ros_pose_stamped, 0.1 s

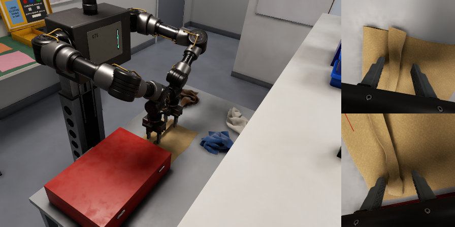R 445 -32 37, 0 0 -100, 100 -1 0, 51. L 441 128 37, 0 0 -100, 100 -1 0, 50. Base. Camera 1002 -835 941, -40 69 -60, 83 55 7
right_pose: {position: {x: 0.4452, y: -0.0322, z: 0.0374}, orientation: {x: 0.710, y: 0.704, z: 0.000, w: 0.003}}
right_gripper: {position: 0.0507}
left_pose: {position: {x: 0.4410, y: 0.1283, z: 0.0367}, orientation: {x: -0.711, y: -0.703, z: 0.001, w: 0.001}}
left_gripper: {position: 0.0504}
base: {forward: 0.0000, left: 0.0000, turn_left: 0.000}

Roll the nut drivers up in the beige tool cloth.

right_pose: {position: {x: 0.4455, y: -0.0321, z: 0.0354}, orientation: {x: 0.710, y: 0.704, z: 0.000, w: 0.002}}
left_pose: {position: {x: 0.4414, y: 0.1281, z: 0.0356}, orientation: {x: -0.712, y: -0.702, z: 0.001, w: 0.000}}
base: {forward: 0.0000, left: 0.0000, turn_left: -0.001}
